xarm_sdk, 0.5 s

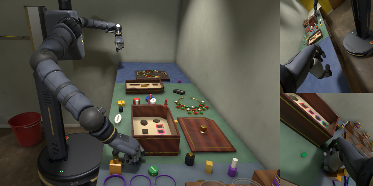R 259 -781 787, 5 -1 -100, 99 -16 5, 16, tips 17 25 106, 17 69 108, 6 44 74, -10 41 66, -21 39 60. L 406 393 938, -1 -5 -100, 10 99 -5, 16, tips 17 -25 106, 17 -69 107, 6 -43 74, -10 -40 66, -22 -39 60. Base. Camera 144 -1320 1290, 24 89 -39, 97 -26 2
right.set_servo_cartesian([259.5, -780.7, 787.3, 177.0, 0.1, 80.9])
right.set_gripper_position(144)
right.move_thumb(16.6, 25.1, 106.4)
right.move_index(17.0, 69.0, 107.7)
right.move_middle(6.2, 43.7, 74.3)
right.move_ring(-9.6, 40.5, 66.3)
right.move_little(-21.0, 38.8, 59.7)
left.set_servo_cartesian([406.1, 392.9, 938.0, -177.2, -0.1, 174.2])
left.set_gripper_position(142)
left.move_thumb(17.3, -25.0, 106.1)
left.move_index(17.1, -68.6, 107.4)
left.move_middle(6.2, -43.5, 74.5)
left.move_ring(-10.3, -40.5, 66.1)
left.move_little(-21.6, -38.7, 59.6)
base.move(0.0, 0.0, 0.0)

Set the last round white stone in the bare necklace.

right.set_servo_cartesian([264.2, -780.8, 773.1, 177.4, -0.1, 80.9])
right.move_thumb(17.5, 24.9, 106.1)
right.move_index(17.0, 68.8, 107.7)
right.move_middle(6.1, 43.8, 74.5)
right.move_little(-20.7, 38.8, 59.7)
left.set_servo_cartesian([406.1, 392.9, 937.9, -177.2, -0.1, 174.2])
left.set_gripper_position(143)
left.move_thumb(17.3, -24.8, 106.2)
left.move_index(17.0, -68.4, 107.4)
left.move_middle(6.1, -43.5, 74.1)
left.move_little(-21.3, -38.7, 59.7)
